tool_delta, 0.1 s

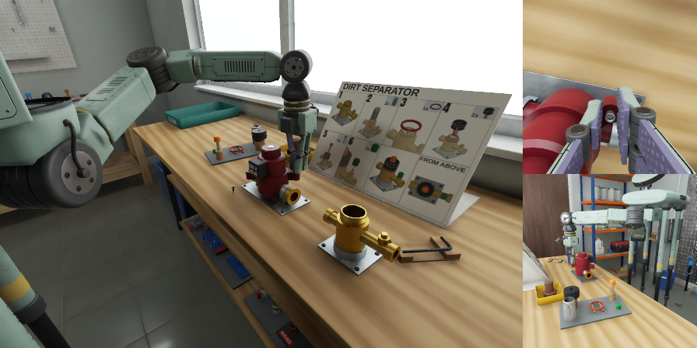R 76 295 633, 0 100 0, 73 0 -68, 14. Base. Camera 390, -3 45 89, 100 7 0

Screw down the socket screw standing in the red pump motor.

R499497499500500436500 B500500500
